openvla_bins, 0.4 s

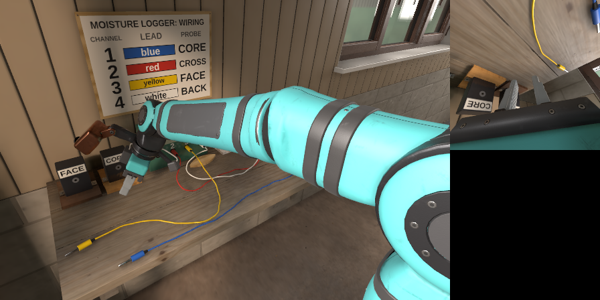R -268 97 692, -51 75 41, 8 52 -85, 30. Camera 540, 2 -86 -51

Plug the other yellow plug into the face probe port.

96 165 89 129 78 99 70
